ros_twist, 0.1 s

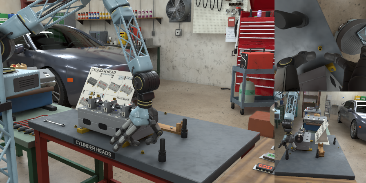R 269 -561 42, 9 9 -99, -66 75 1, 23, tips 0 -24 158, 30 125 157, 0 22 160, -30 124 157. Camera -809 -1011 524, 89 39 -21, 40 -92 0

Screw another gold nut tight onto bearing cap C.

twist: {linear: {x: 0.000, y: 0.004, z: -0.056}, angular: {x: 0.00, y: 0.00, z: -0.74}}
gripper: {position: 0.023}
thumb: {thumb_x: 0.000, thumb_y: 0.000, thumb_z: 0.000}
index: {index_x: 0.000, index_y: 0.000, index_z: 0.000}
middle: {middle_x: 0.000, middle_y: 0.000, middle_z: 0.000}
ring: {ring_x: 0.000, ring_y: 0.000, ring_z: 0.000}
